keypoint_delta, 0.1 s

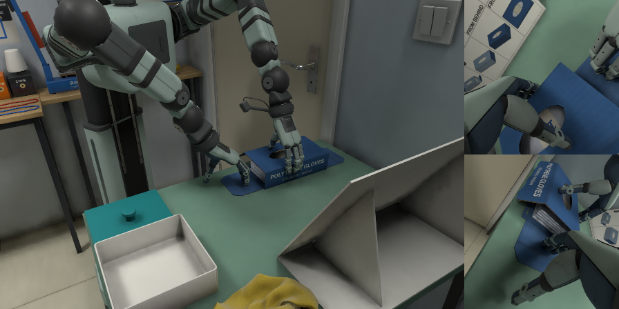R -35 498 768, -9 100 -2, 99 9 13, 81, tips 13 -11 103, 17 89 104, 3 90 105, -11 90 102. L 112 461 805, -11 97 23, -45 -25 86, 81, tips 14 10 103, 18 -89 104, 3 -89 105, -10 -90 103. Base. Camera 516, -2 48 88, 100 4 0

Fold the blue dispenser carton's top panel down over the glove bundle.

R499504499497498501496501501t500500500i500500500m500495501r500500500 L503500505502503497503500496t500500500i500500500m500500500r500500500 B500500500
